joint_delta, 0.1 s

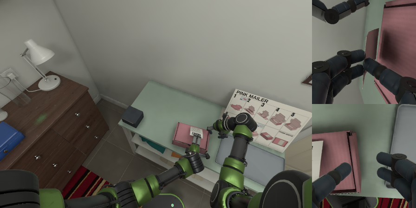R joints 28 4 92 40 -96 82, 496 -367 135, 10 -3 -99, -32 -95 0, 34, tips 0 -26 145, 12 25 146, -12 25 147. L joints -62 11 69 -25 -58 51, 474 -247 141, 89 -33 -31, -28 12 -95, 0, tips 0 7 144, 12 -7 146, -12 -5 146. Torso joints 738. Base. Head 0 54. Camera 119 -17 987, 58 1 -82, 0 -100 -1

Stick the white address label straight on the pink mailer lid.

R429549438492528568501t500500500i500500500m500500500 L502499499503505489501t500494497i500504498m500506497 B500500500
